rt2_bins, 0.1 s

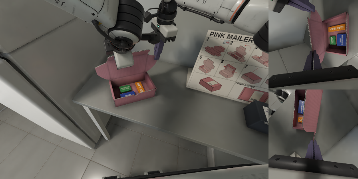R 616 -166 168, 9 2 -100, 97 22 10, 2. L 545 25 226, 68 15 -72, -70 -16 -70, 5. Base. Head -6 50. Camera 146 -7 491, 63 -6 -77, -10 -100 0

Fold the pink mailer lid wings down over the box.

0 128 128 128 128 128 128 255 126 128 124 135 102 128 202 128 128 128 128 128
